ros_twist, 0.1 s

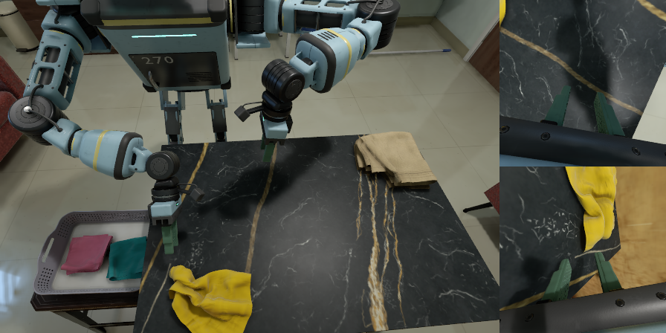R 640 -2 804, 74 1 -67, 67 -2 74, 37. L 442 257 921, 12 -13 -98, -99 -2 -12, 37. Base. Camera 882 174 1471, -58 5 -81, 7 100 1

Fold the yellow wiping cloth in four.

right_twist: {linear: {x: 0.014, y: 0.023, z: -0.013}, angular: {x: 0.00, y: -0.10, z: 0.00}}
right_gripper: {position: 0.037}
left_twist: {linear: {x: 0.000, y: 0.000, z: 0.000}, angular: {x: 0.00, y: 0.00, z: 0.00}}
left_gripper: {position: 0.037}
cmd_vel: {linear: {x: 0.000, y: 0.000}, angular: {z: 0.00}}
